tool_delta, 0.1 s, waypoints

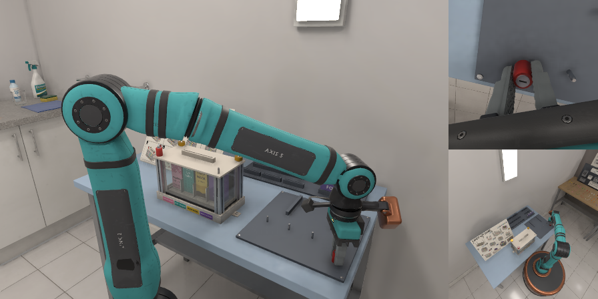R 278 533 608, 0 100 0, 9 0 100, 21. Base. Camera 1377, 0 37 93, 100 1 0

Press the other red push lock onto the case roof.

R503501486500500500479 B501501500
